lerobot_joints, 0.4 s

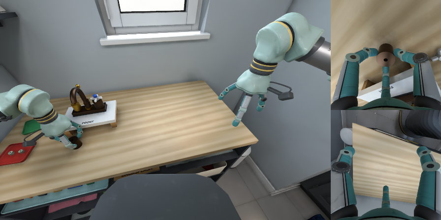R joints 105 54 -83 110 -124 132 100, 439 -281 202, 0 0 -100, 0 100 0, 142, tips 0 -82 147, 71 41 147, -71 41 147. L joints 100 75 -106 112 -119 98 102, 408 412 40, 1 -3 -100, -9 100 -3, 42, tips 0 29 147, 25 -15 147, -25 -14 147. Torso joints 312. Base. Camera 108 0 512, 72 -1 -69, -1 -100 0
{"right_j1.pos": 104.8, "right_j2.pos": 53.9, "right_j3.pos": -82.7, "right_j4.pos": 109.8, "right_j5.pos": -123.5, "right_j6.pos": 132.4, "right_j7.pos": 99.8, "right_grip.pos": 100, "right_thumb_x.pos": 0.0, "right_thumb_y.pos": -81.8, "right_thumb_z.pos": 146.7, "right_index_x.pos": 70.7, "right_index_y.pos": 40.8, "right_index_z.pos": 146.7, "right_middle_x.pos": -70.7, "right_middle_y.pos": 40.8, "right_middle_z.pos": 146.7, "left_j1.pos": 100.0, "left_j2.pos": 74.8, "left_j3.pos": -105.6, "left_j4.pos": 112.3, "left_j5.pos": -119.0, "left_j6.pos": 98.2, "left_j7.pos": 102.3, "left_grip.pos": 30, "left_thumb_x.pos": 0.0, "left_thumb_y.pos": 28.7, "left_thumb_z.pos": 146.7, "left_index_x.pos": 25.2, "left_index_y.pos": -15.0, "left_index_z.pos": 146.6, "left_middle_x.pos": -25.0, "left_middle_y.pos": -14.4, "left_middle_z.pos": 146.7, "t1.pos": 312.1, "forward.pos": 0.0, "left.pos": 0.0, "turn_left.pos": 0.0}

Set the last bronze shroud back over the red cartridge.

{"right_j1.pos": 104.8, "right_j2.pos": 53.9, "right_j3.pos": -82.7, "right_j4.pos": 109.8, "right_j5.pos": -123.5, "right_j6.pos": 132.4, "right_j7.pos": 99.8, "right_grip.pos": 100, "right_thumb_x.pos": 0.0, "right_thumb_y.pos": -81.8, "right_thumb_z.pos": 146.7, "right_index_x.pos": 70.7, "right_index_y.pos": 40.8, "right_index_z.pos": 146.8, "right_middle_x.pos": -70.7, "right_middle_y.pos": 40.8, "right_middle_z.pos": 146.8, "left_j1.pos": 101.8, "left_j2.pos": 74.7, "left_j3.pos": -105.1, "left_j4.pos": 112.1, "left_j5.pos": -118.7, "left_j6.pos": 100.9, "left_j7.pos": 100.1, "left_grip.pos": 17, "left_thumb_x.pos": 0.0, "left_thumb_y.pos": 15.5, "left_thumb_z.pos": 141.8, "left_index_x.pos": 8.8, "left_index_y.pos": -4.7, "left_index_z.pos": 139.4, "left_middle_x.pos": -8.6, "left_middle_y.pos": -5.2, "left_middle_z.pos": 139.4, "t1.pos": 312.1, "forward.pos": 0.0, "left.pos": 0.0, "turn_left.pos": 0.0}
